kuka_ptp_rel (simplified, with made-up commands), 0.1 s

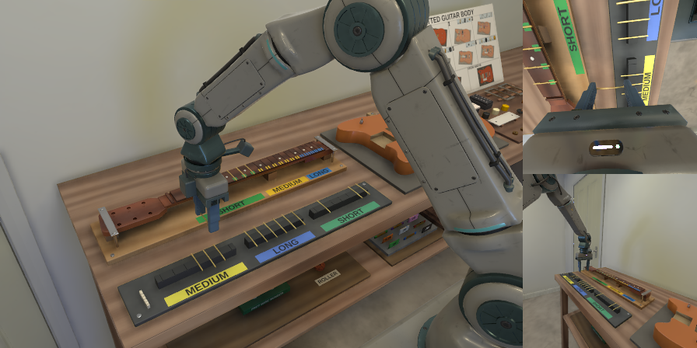R joints -21 35 2 100 -1 46 -66, 542 203 70, -1 1 -100, -100 1 1, 50. Torso joints 546. Base. Camera -46 468 650, 67 -45 -59, -54 -84 3

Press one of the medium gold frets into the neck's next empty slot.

PTP_REL {A1 2.25, A2 0.40, A3 0.01, A4 -1.29, A5 -0.02, A6 0.89, A7 -2.25}
GRIP(40.3)
